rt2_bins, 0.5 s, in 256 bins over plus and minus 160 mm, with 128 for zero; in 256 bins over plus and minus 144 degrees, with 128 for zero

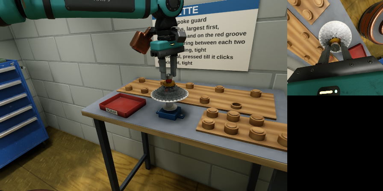R 750 1 168, 0 0 -100, -98 -21 0, 35. Base. Camera 473 -503 351, 30 86 -41, 93 -37 -10

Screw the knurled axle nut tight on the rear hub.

0 128 128 128 128 128 82 220 128 128 128
